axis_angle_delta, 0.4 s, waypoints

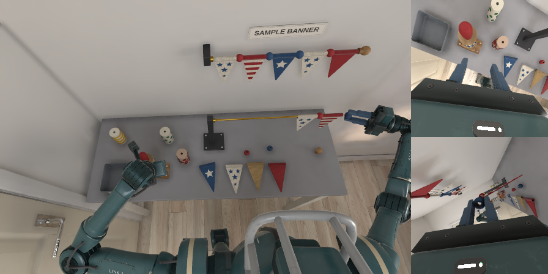R 562 -382 217, 35 93 -9, -26 0 -97, 23. L 365 363 243, 35 7 -94, 19 -98 0, 52. Base. Camera 136 146 990, 42 4 -91, -2 -100 -5

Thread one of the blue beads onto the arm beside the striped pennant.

right position: 0.6 3.5 -0.1; rotation: -0.24 -0.49 -0.84 0.2; gripper: 0.0
left position: 0.0 0.0 0.0
base: 0.0 0.0 0.0
